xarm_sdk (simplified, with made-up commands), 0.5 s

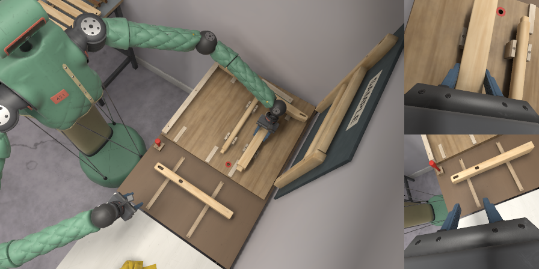R 627 -180 278, 7 54 -84, 99 -13 0, 52. L 914 503 78, 2 -53 -85, -100 -4 0, 52. Base. Camera 930 -182 1525, -18 32 -93, 81 58 4
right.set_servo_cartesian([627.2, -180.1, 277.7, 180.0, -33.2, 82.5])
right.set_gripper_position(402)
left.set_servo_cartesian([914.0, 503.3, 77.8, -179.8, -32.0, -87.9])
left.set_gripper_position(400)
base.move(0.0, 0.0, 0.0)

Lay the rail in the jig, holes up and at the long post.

right.set_servo_cartesian([627.3, -180.7, 277.6, 180.0, -33.4, 82.5])
left.set_servo_cartesian([913.6, 515.3, 48.1, -179.9, -32.1, -87.8])
left.set_gripper_position(323)
base.move(0.0, 0.1, 0.0)
